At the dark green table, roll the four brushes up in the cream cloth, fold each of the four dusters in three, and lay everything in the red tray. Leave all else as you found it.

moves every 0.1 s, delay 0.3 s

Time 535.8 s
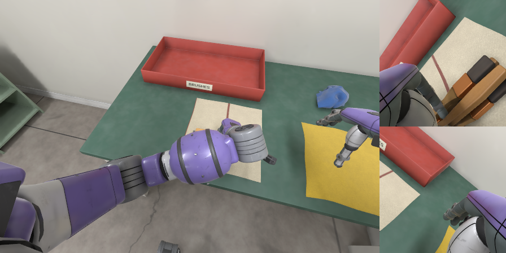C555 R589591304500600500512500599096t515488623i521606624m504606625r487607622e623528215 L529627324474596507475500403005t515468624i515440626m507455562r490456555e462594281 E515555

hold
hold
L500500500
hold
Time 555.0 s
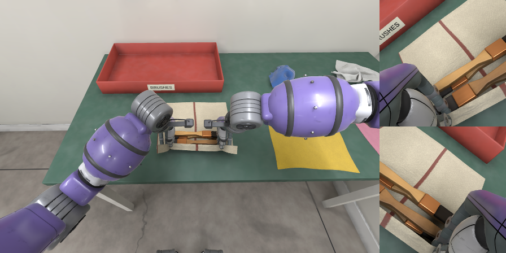C555 R526624320500595469499531595000t515539625i521550626m505548626r487547622e594543290 L482624320500595468500468405000t517453622i521443626m504449624r487451621e431595263 E500555

R501499511490500500500m501487492 L501499510490500500500
R500499511489500500500 L501499511489500500500
R500500510489500500500 L500500510489500500500
R500500511489500500500m502488493 L500500510490500500500
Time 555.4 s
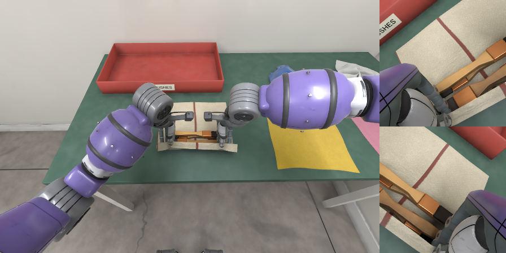C555 R527624322500592460499540592000t515540625i521550626m505548626r487547622e593542291 L482623322500592461500461408000t517453622i521443626m504449624r487451621e433594266 E500555

R500501511489500500500t506539478 L501501511489500500500e505486520
R501502511489500500500 L501502511489500500500e501483523
R500503511489500500500 L500503511489500500500e501482522
R500504510489500499500 L500504510490500500500e504484519
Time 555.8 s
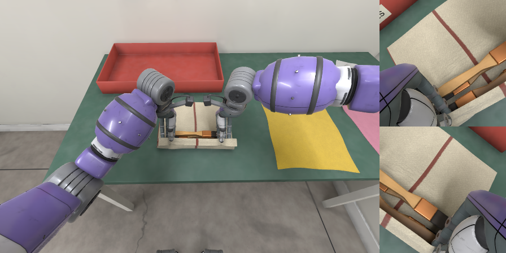C555 R527623326500584446499554584000t515540624i521550626m503547625r487547622e588542294 L483623326500585447500447415000t517453622i521442626m504449624r487451621e437590273 E500555

R500504509491500499500 L500503509491500500500e506485516
R501504506493500500500 L500503507493500500500e505489512
R500502504496500500500 L500502505496500500500e502492508
R500501502498500500500 L500501502498500500500
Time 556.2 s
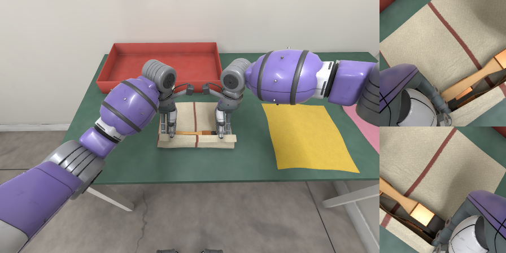C555 R527624330501573432500568573000t515540624i521550626m503547626r487547622e580545298 L483624330500574433500433426000t517453621i521442626m504449624r487451621e440582284 E500555

hold
hold
hold
R500499502 L500500502
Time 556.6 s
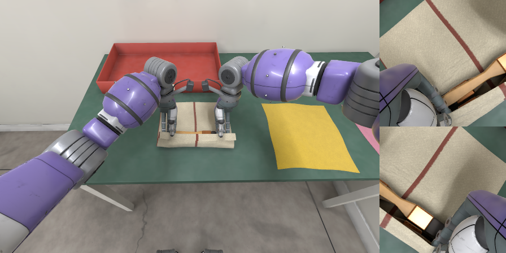C555 R527625331500571429500571571000t515540624i522550626m503547626r487547622e577545299 L483624331500571429500429429000t517453621i521442626m504449624r487451621e440579286 E500555

R500498504 L499499504e498494504
R500497506 L500498506e497491507
R501497508 L500497508e498491508
R501498509 L500498509500499500500e500492508
R500499509 L500499509e501491507
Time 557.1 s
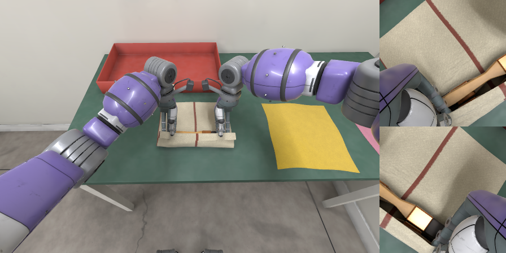C555 R527624332500571429500571571000t515540624i522550626m503547626r487547622e577545299 L483624332500571429500429429000t517453621i521442626m504449624r487451621e440579287 E500555

R500500509 L500500509e502490507
R501501509 L500500509e502491507
R500501508 L500501508e502492506
R500502507 L500502507e502493505
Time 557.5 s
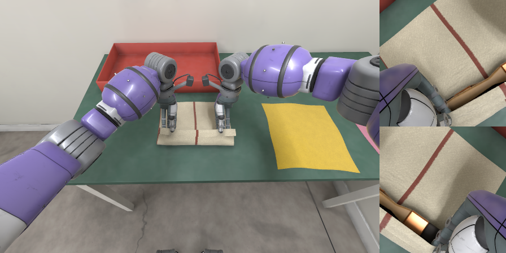C555 R527623336500571429500571571000t515540624i522550626m503547626r487547622e574545300 L483624336501571429501429429000t517453621i521442626m504449624r487451621e440574291 E500555

R500501506 L500501506e501493505
R500502503 L500501504e500495504
R500501502 L500500502e499497502
hold
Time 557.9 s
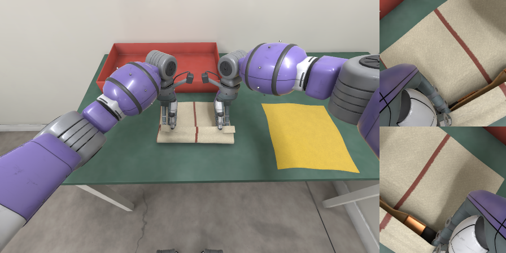C555 R527624339500571429500571571000t515540624i522550626m503547626r487547622e572546301 L483624339501571429501429429000t517453621i521442626m504449624r487451621e441571293 E500555

hold
hold
hold
hold
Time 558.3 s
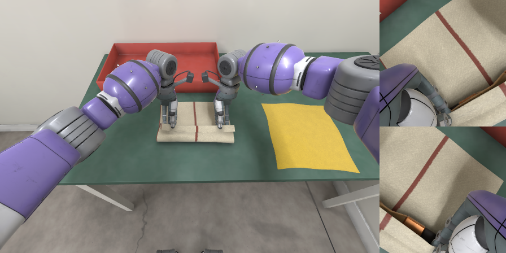C555 R527624340500571429500571571000t515540624i522550626m503547626r487547622e571546301 L483624340501571430501430429000t517453621i521442626m504449624r487451621e441570294 E500555

R501500502 L500500502
R501500504501500500500 L500500504501500500500
R500500506502500500500 L500500507502501500500
R501500508503500500500 L500501508502501500500
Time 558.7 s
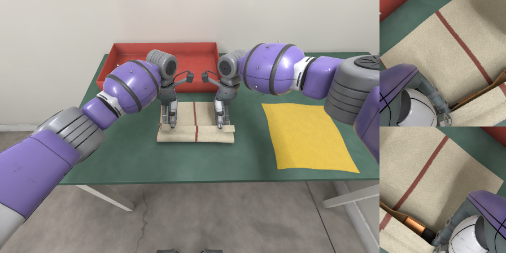C555 R527624340500571429500571571000t515540624i522550626m503547626r487547622e571546301 L483624340501571430501430429000t517453621i521442626m504449624r487451621e441570294 E500555

R501500508503500500500 L501501508503500500500
R501501508503500500500 L501501508503500500500
R500502507504500500500 L500502508504500500500
R500503506 L500503506503500500500
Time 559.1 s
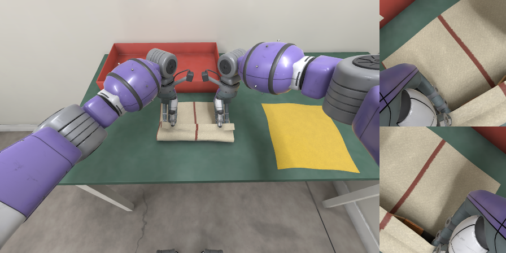C555 R527624343500573431500569573000t515540624i522550626m503547626r487547622e570546302 L483624343500573431500431427000t517453621i521442626m504449624r487451621e442569295 E500555

R500503504502500500500 L500503504502500500500
R500502503502500500500 L500502503502500500500
hold
hold
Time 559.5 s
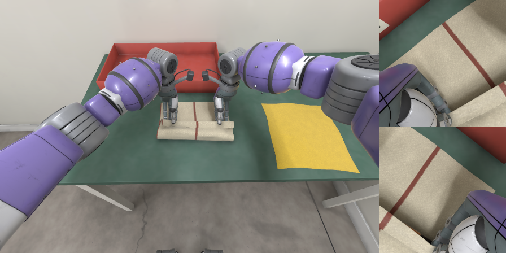C555 R527625346500576434500566576000t515540624i522550626m503547626r487547622e569547302 L483625346500576435500435424000t517453621i521442626m504449624r487451621e443568295 E500555

hold
hold
hold
Rt504533483i497480490m501492495r500503500 Lt502478488i499521491m500505497r500498501
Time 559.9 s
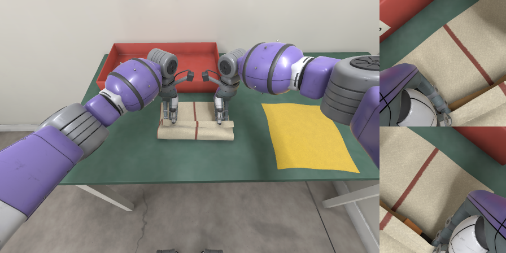C555 R527626346500577436500564577000t515540624i522550626m503547626r487547622e570547302 L483626346500577436500436423000t517453621i521442626m504449624r487451621e443568295 E500555

Rt502513494i499496497m501504498r500507499 Lt500496497i499508496m500496499r500491501
Rt500493499i499511500m500515500r499516500 Lt499514502i501496499m500487501r500486500
Rt500487500i499512499m501515500r500516500 Lt499519503i503493500m500486502r501490499
Rt500484501i499514499m501514500 Lt498521503i502492500m500488502r500491500
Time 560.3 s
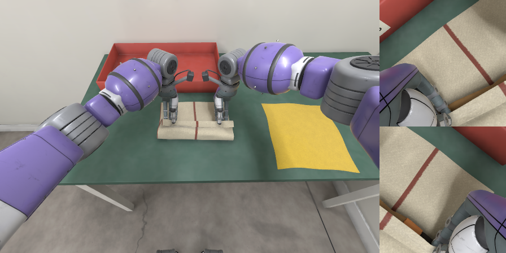C555 R527626346500577436500564577000t515540624i522550626m503547625r488547622e570547302 L483626346500577436500436423000t517453621i519442626m504449624r487451621e443568295 E500555

Rt500492501i500507500m501506500 Lt499510501i501495500m500496500r500495500
Rr500502500 Lt500502501i500499500
Lt500499500m500501500
Rt500501500i500499500
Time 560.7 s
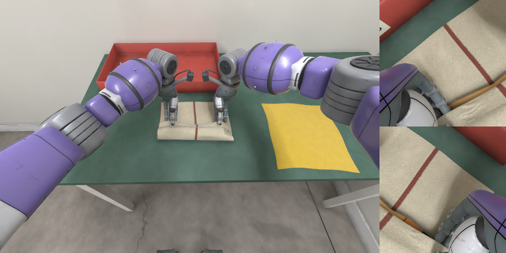C555 R527626346500577436500564577022t515528624i521565625m504565625r487565622e570547302 L483626346500577436500436423023t515472624i521435625m504434626r487436622e443568295 E500555

Lt500499500
hold
hold
hold
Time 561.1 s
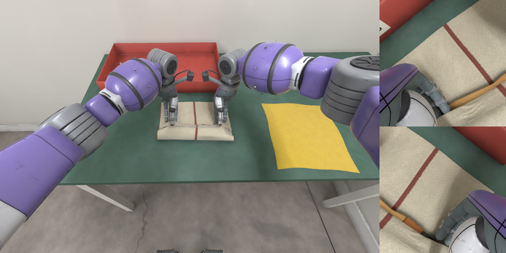C555 R527626346500577436500564577023t515528624i521565625m504566625r487566622e570547302 L483626346500577436500436423023t515472624i521435626m504435625r487434621e443568295 E500555

R500498503502500500500 L500499502502500500500
R500497505504499500500 L500497505504500500500
R500494508507499500500 L500495507507500500500
R500493508509500500500 L501493508509500500500
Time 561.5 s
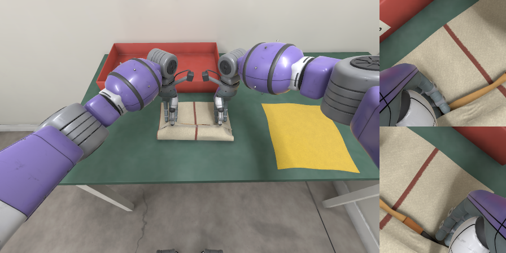C555 R527626346500577436500564577023t515528624i521565625m504566625r487566622e570547302 L483626346500577436500436423022t515472625i521435626m504435625r487434621e443568295 E500555

R500491506511500500500 L500491505511500500500
R500491502512500500500e516487497 L500490502512500500500
R500490500512500500500 L500490500512500500500
R500490500512500500500 L500490499511500500500
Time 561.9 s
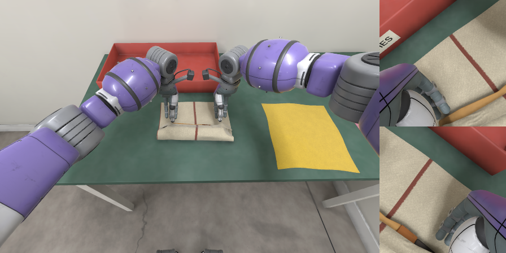C555 R527624350501583445499555583022t515528624i521565625m504566625r487566622e572545301 L484624350500583445500445417022t515472625i521435626m504435625r487434621e440569294 E500555

R500491499511500500500 L500491500510500500500
R500491499509500500500 L500492500509500500500
R500493499507500500500 L500493499507500500500
R499496499505500501500 L500495499505500500500
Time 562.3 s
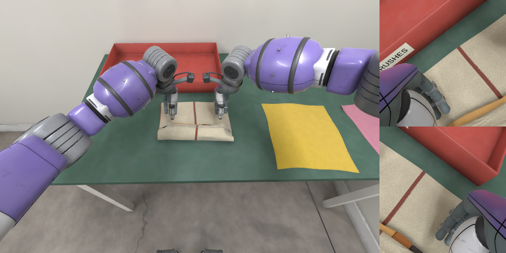C555 R527620351501592460499540592022t515528624i521565625m504566625r487566622e579540300 L483620350500592460500460408022t515472625i521435626m504435625r487434621e434571291 E500555

R500498499
hold
hold
hold
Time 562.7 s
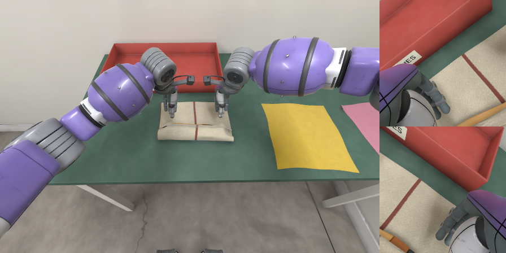C555 R527617351500595469499531595022t515528624i521565625m504566625r487566622e584538298 L483617351500595469500469405022t515472625i521435626m504435625r487434621e430573289 E500555

R499499499501500499500t500496500i500504500m500503500r500504500 L501499498501500500500t500503500i500498500m500498500r500498500
R499497497502500499500t500491500i500509500m500509500r500509500 L501497497502500500500t500508500i500492500m500492500r500492500
R499496494503501500500t500486500i500514500m500514500r500512500 L501496495503501500500t500513500i500487500m500487500r500488500
R498496492504501501500t500484500i500516500m500516500r500514500 L501496494504501500500t500516500i500484500m500484500r500484500
R498496492504501500500t500483500i500517500m500517500r500516500 L502496492505501500500t500517500i500483500m500483500r500485500
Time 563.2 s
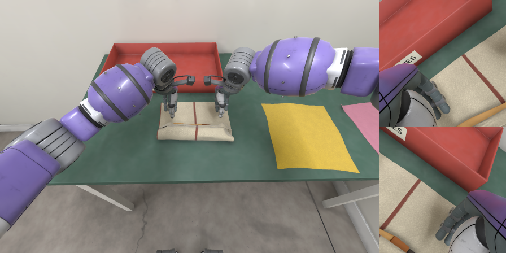C555 R527617350501595470499530595027t515526624i521568625m504568625r487568622e584538298 L484617350500595469500469405025t515473625i521433626m504433625r487433621e430573289 E500555

R498497492505501499500t500482500i500517500m500517500r500518500 L502496492505501500500t500518500i500483500m500483500r500482500
R498498491505501499500t500484500i500515500m500515500r500515500 L501497492505500500500t500517500i500486500m500484500r500485500
R499498490506501500500r500510500 L501499492506500500500i500490500r500489500
R499499490506501500500 L501499492507501500500
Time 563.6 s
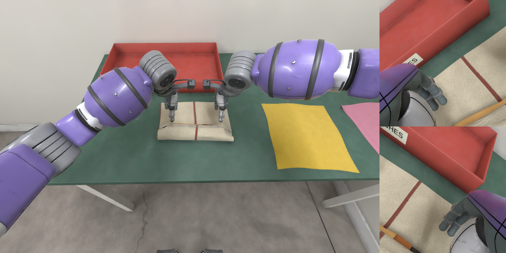C555 R526615348500597475500525597067t515506624i521588625m504588625r487588622e587537296 L484615348500597476499476403065t515493625i521413626m504413626r487413622e427574287 E500555

R499500490507501500500 L501500491507501500500
R499502491507500500500e505501497 L500501491507501500500
R499503491507500500500 L500503492507500500500e490504492
R500505493506500500500 L500505493506500499500
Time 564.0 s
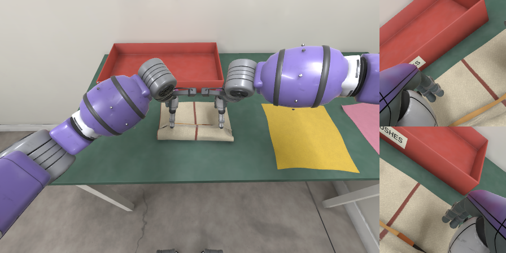C555 R526615344500599483502517599092t515493624i521601625m504600625r487600622e589538295 L485615345500599483498483401092t515507625i521400626m504400626r487400622e424576284 E500555

R500507494506500500500 L500507494506500499500
R500507495505500500500 L500507495505500500500
R500506496504500500500 L500506496504500500500
R500505497503500500500 L500505497503500500500
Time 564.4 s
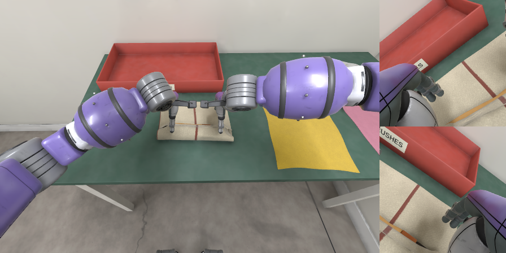C555 R526616341500600494502506600093t515493624i521601625m504600625r487601622e591540293 L485616342500600494498494400092t515507625i521400626m504400626r487399622e420578279 E500555

R500504498502500500500 L500504498
L500502499501500500500
hold
L500500500
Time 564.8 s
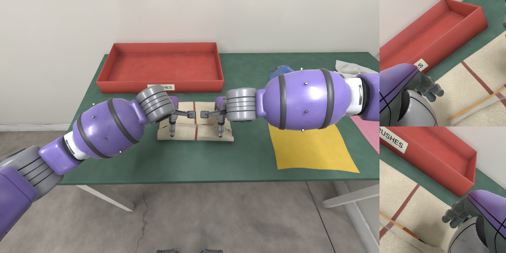C555 R526619340500600500502500600093t515493624i521601625m504600625r487601622e592542292 L485619340500600500498500400092t515507625i521400626m504400626r487399622e419580277 E500555

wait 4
R500501500 L500501500
R500504500 L500504500
R500506500 L500506500
R500507499 L500506500
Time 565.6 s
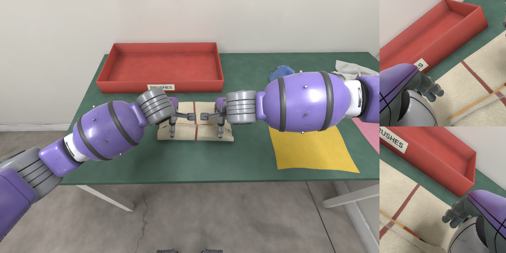C555 R526619339500600500502500600093t515493624i521601625m504600625r487601622e592542292 L485619340500600500498500400092t515507625i521400626m504400626r487399622e419580277 E500555

R500506500 L500506500
R500506500 L500507499
R500506500 L500506499
R500506499 L500506500
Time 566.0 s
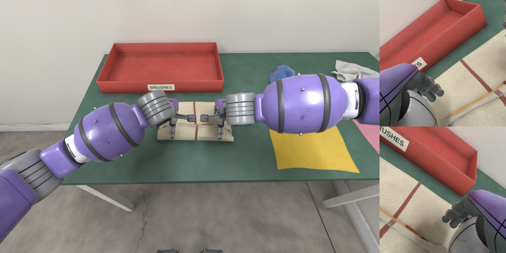C555 R525621339500600500502500600093t515493624i521601625m504600625r487601622e591543292 L485621340500600500498500400092t515507625i521400626m504400626r487399622e419581276 E500555

R500506500 L500506500
R500506500 L500506500
R500506500 L500506500
R500506500 L500506500
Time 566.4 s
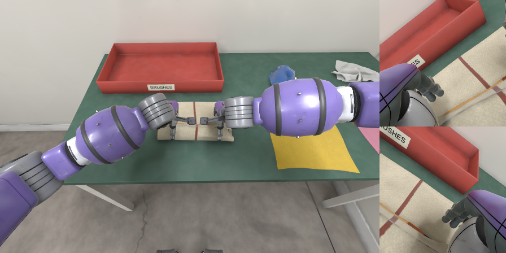C555 R525624339500600500502500600093t515493624i521601625m504600625r487601622e591545292 L485624340500600500498500400092t515507625i521400626m504400626r487399622e419582275 E500555

R500506500e498500501 L500506500
R500506500 L500506500
R500506500 L500506500
R500506499 L500506499
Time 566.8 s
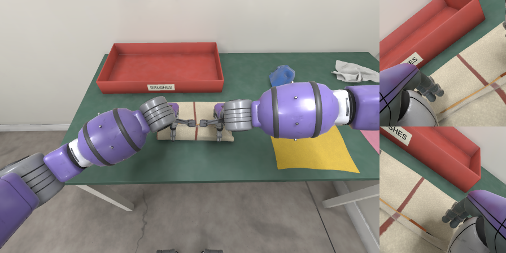C555 R525626339501600500502500600093t515493624i521601625m504600625r487601622e590547292 L485626340500600500498500400092t515507625i521400626m504400626r487399622e420582275 E500555

R500506500 L500506500
R499506500 L500506500
R499506500 L500506500
R500505500 L500505500
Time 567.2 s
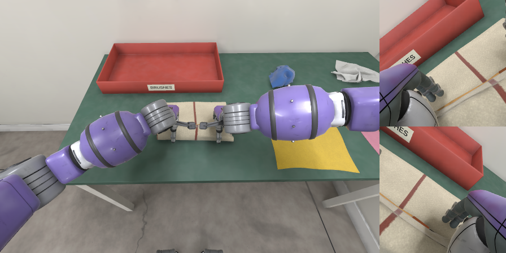C555 R525629339500600500502500600093t515493624i521601625m504600625r487601622e589548292 L485629340500600500498500400092t515507625i521400626m504400626r487399622e420583274 E500555

R500505500 L500505500
R500504500 L500504500
hold
L500501500
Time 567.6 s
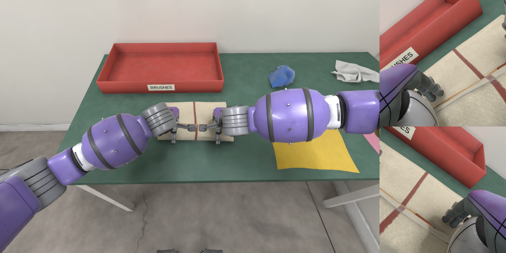C555 R525631339501600500502500600093t515493624i521601625m504600625r487601622e589549292 L485631340500600500498500400092t515507625i521400626m504400626r487399622e420584273 E500555

hold
hold
R500500499t500504500i500495500m500495500r500497500 Lt500497500i500503500m500504500r500504500
Rt500510500i500490500m500489500r500491500 L500500499t500491500i500509500m500509500r500509500
R501500499t500511500i500488500m500487500r500489500 Lt500490500i500510500m500512500r500511500
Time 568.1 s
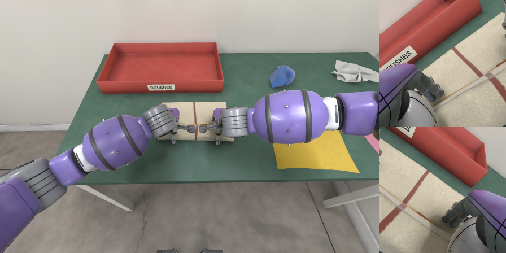C555 R525632339500600500502500600093t515493624i521601625m504600625r487601622e589550292 L485632340500600500498500400092t515507625i521400626m504400626r487399622e420584273 E500555

R501500499500500501500t500510500i500489500m500488500r500489500 L499500499t500491499i500509499m500512499r500511500
Rt500511500i500488500m500488500r500489500 L499500499t500491500i500509500m500512500r500511500
R500500499t500511500i500489500m500488500r500489500 L500500498t500490500i500510500m500512500r500512500
R500500498t500510500i500488500m500488500r500488500 Lt500489500i500511500m500512500r500512500
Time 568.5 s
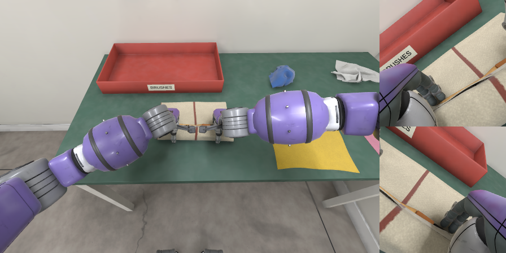C555 R525632339500600500502500600070t515504625i521589625m504588625r487591622e589550292 L485632340500600500498500400072t515497625i521410626m504411625r487410622e420584273 E500555

Rt500510500i500501500m500501500r500488500 L500500499t500490500i500511500m500499500r500504500
Rt500502499i500498499m500499499r500495500 L499500499499500501500t500498500i500501500m500501500r500501499
R500501499t501508499i500495499m500497499 Lt500492500i500503499m500503499r500502499
R500500499t501512499i500490499m500494499 L500500499t500487499i499506499m500506499
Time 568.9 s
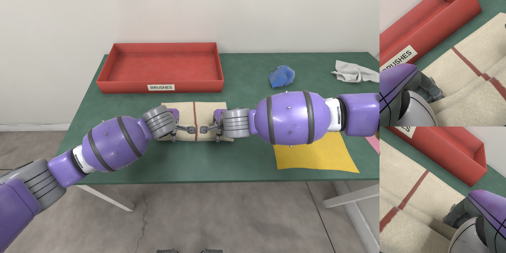C555 R525632338500600500502500600053t515510625i521578626m504578626r487576622e589550291 L485632339500600500498500400056t515493625i521421626m504421626r487422622e420584273 E500555

R500500498t501514499m500494499r500499500 L500500499t500485499i499507499
Ri500491499m500494499 L500500498
Li500507499m500506499
R500500499 L499500499
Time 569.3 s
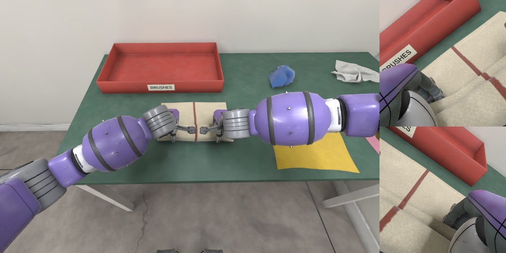C555 R525632338500600500502500600052t515511624i521579625m504579625r487572622e590550291 L485632339499600499498499400056t515492625i521421626m504421626r487421621e420584273 E500555

R500500498m500494499 L499500499
hold
hold
Ri499490499 L500500500
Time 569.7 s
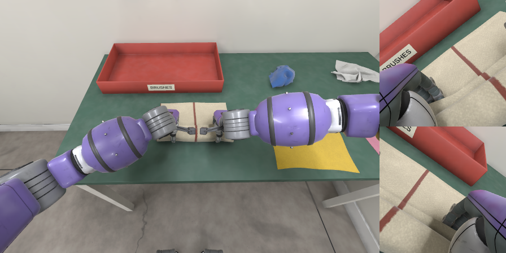C555 R525632337500600500502500600052t515511624i521578625m504578625r487571622e590550291 L484632338499600500498500400056t515492625i521421625m504421626r487421621e420584273 E500555

hold
Rm500494499
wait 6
Rt500512499i500493499m500496499r500501500 Lt501487499i500505499m500504499r501500500
R500500501t500504500i500501500m500503500r500509500 L500499500t500495500i500498500m500497500r501495500
Rt500494500i500511500m500511500r500515500 L500499501t500504500i500489500m500490500r500490500
R500499501t500490500i500513500m500513500r500515500 Lt500507500i500488500m500488500r500490500
Rt500490500i500511500m500510500r500513499 Lt500508500i500490500r500491500
Rt500495500i500505500 L500499500501500499500t500504500i500496500
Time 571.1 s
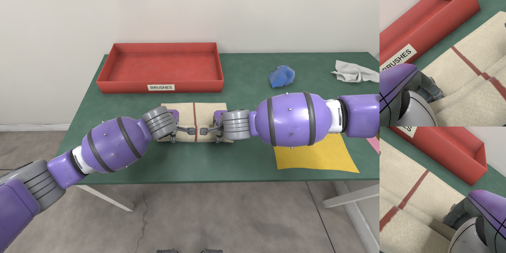C555 R525632337500600500502500600053t515511625i521579626m504579625r487574622e590550291 L484632338499600499498499400057t515492625i521420625m504420626r488419621e420584273 E500555

Ri500501500
R500499501 L500500500
Ri500501500r500498500 L501500501
Rt500505500i500498500m500498500r500495500
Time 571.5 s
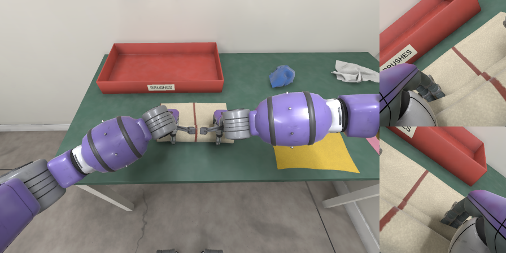C555 R525632337500600500502500600076t515501625i521592626m504592625r487592621e590550291 L484632338500600500498500400076t515499625i521408626m504408626r488408622e420584272 E500555

Rt500510501i500496501m500497500 L500499500r500502500
Rt500511500i500494500m500496499 Lt500495500i500503500m500501499r500506500
Rt500506500i500497500m500497500r500497500 Lt500490500i500505500m500503499
Rt500501499m500498500r500496500 Li500505500r500504500
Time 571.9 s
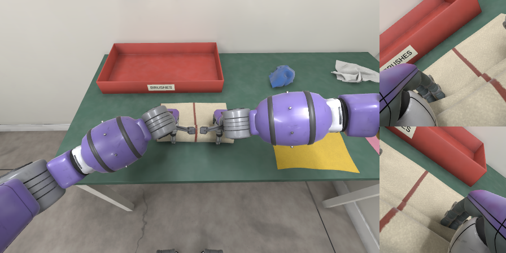C555 R525632338500600500502500600073t515504625i521591626m504591625r487589621e590550291 L485632339500600500498500400076t515499625i521408626m504408626r488407622e420584272 E500555

Rt500500499i500498499m500497500r500494500 Li500504500m500504500r500504500
Rt500499500m500497500 Li500503500m500504501r500505500
Rm500497500r500496500 Lt500499500i500503500m500504501r500505500
Rt500501500i500499500m500497500r500497500 Lr500504500
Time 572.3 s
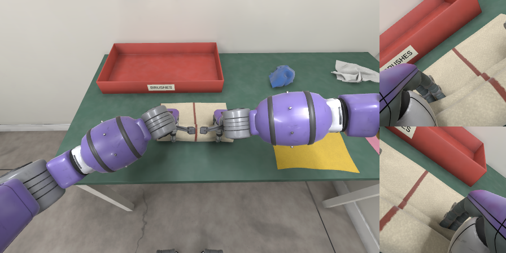C555 R525632338500600500502500600062t515511625i521587626m504588625r487585621e590550291 L485631338500600500498500400064t515490625i521413626m504411625r488413622e420584272 E500555

R500492500t500501500 L500493501m500502500r500503500e498496505
R499482501r500498500e503488503 L500483501r500503500
R500477503i500499500m500499500e503484503 L500477503i500501500m500502500
R500477504500499499500 L501477504
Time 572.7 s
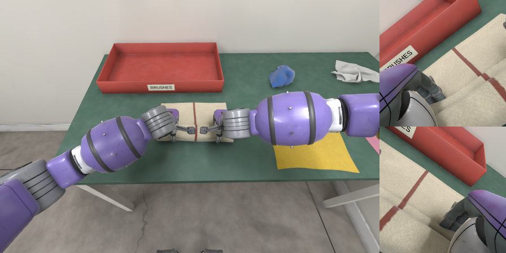C555 R525631338500600500502500600058t515511625i521585625m504584625r487580621e590549291 L485631338500600500498500400059t515490625i521416626m504415626r488419622e419584273 E500555

R500478509t500498500i500500501m500502500r500506500 L501478509r500501500
R500481513t500493500i500506500m500507500r500512500 L501482513t500505500i500496500m500496500r500491500
R501489511t500491500i500508500m500509500r500513500 L500488511t500509500i500491500m500491500r500487500
L500495505r500488500
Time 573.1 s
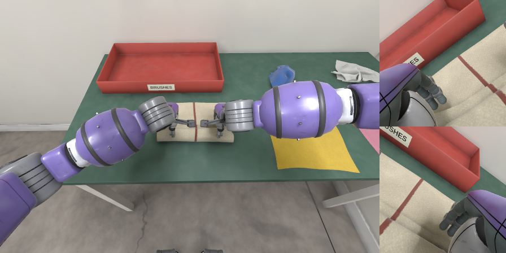C555 R525623339500600500502500600057t515511625i521584625m504583625r487579621e591544292 L485623340500600501498501400058t515489625i521417626m504417626r488421622e419581275 E500555

hold
hold
R500499505t500501500i500499500m500498500r500498500 L499500504500499500500t500500499i500501500m500502500r500501500
R501499510t500507500i500493500m500492500r500492500 L499500509t500494500i500507500m500507500r500507500
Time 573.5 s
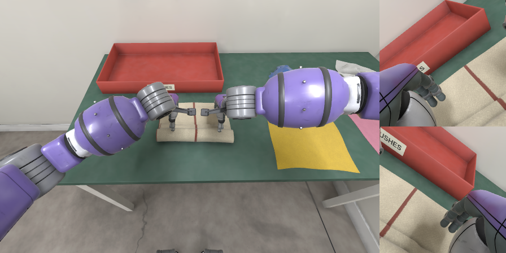C555 R526618342500600500501500600073t515503625i521591625m504591625r487592621e591541292 L485618343500600500498500400072t515497625i521409626m504409626r488410622e420579278 E500555

R502500515t500511500i500488500m500488500r500487500 L499500515t500488500i500511500m500512500r500512500
R503500519t500511500i500488500m500488500r500488500 L499500518500499500500t500488500i500511500m500512500r500512500
R503500521t500510500i500488500m500488500r500488500 L498500519t500489500i500512500m500512500r500512500
R503500521t500510500i500488500m500488500r500488500e494496505 L498500519500499500500t500490500i500512500m500513500r500512500
